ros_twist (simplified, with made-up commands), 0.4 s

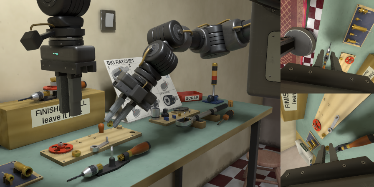R 515 113 807, 31 57 -76, -41 -64 -65, 14. L 441 295 888, -1 0 -100, 100 2 -1, 22. Camera -28 627 1033, 64 -74 -20, -76 -65 0

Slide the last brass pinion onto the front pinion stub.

right_twist: {linear: {x: -0.072, y: 0.092, z: -0.004}, angular: {x: 0.24, y: 1.33, z: -1.04}}
right_gripper: {position: 0.009}
left_twist: {linear: {x: 0.000, y: 0.000, z: 0.000}, angular: {x: 0.00, y: 0.00, z: 0.00}}
left_gripper: {position: 0.022}
